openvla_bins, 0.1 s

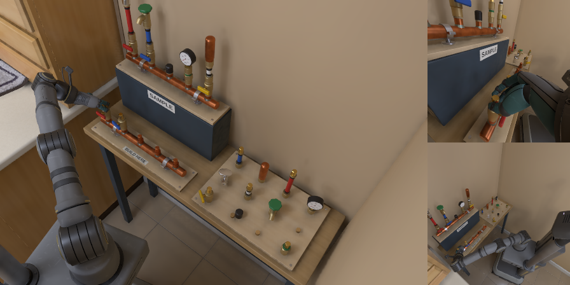R -402 -140 1331, 29 9 95, 86 42 -30, 12, tips 12 26 104, 19 50 105, 1 50 104. Base. Camera 1105, 4 -62 -78

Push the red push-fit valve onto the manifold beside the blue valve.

128 128 128 128 128 128 69 128 127 128 128 131 128 129 130 128 128 128 128
